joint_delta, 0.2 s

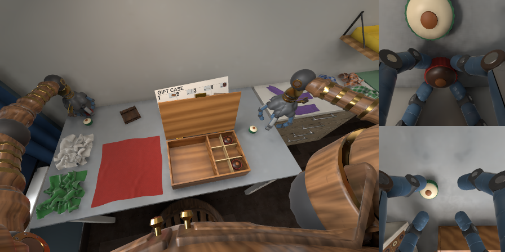R joints 93 81 -101 116 77 -83 -109, 494 -549 139, 0 0 -100, -70 72 0, 70, tips 0 -45 179, 45 0 179, 0 45 179, -45 0 179. L joints 41 73 -93 38 81 -65 -47, 878 538 26, 17 0 -99, -69 72 -12, 46, tips 0 31 179, 34 0 179, 1 -34 179, -32 0 179. Torso joints 376. Base. Camera 107 -15 809, 55 -11 -83, -19 -98 0

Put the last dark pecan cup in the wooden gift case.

R500500500500500500500499t500501500i500500500m500500500r500500500 L500500500501500500500483t500490496i487501495m499513495r513500494 B500500500
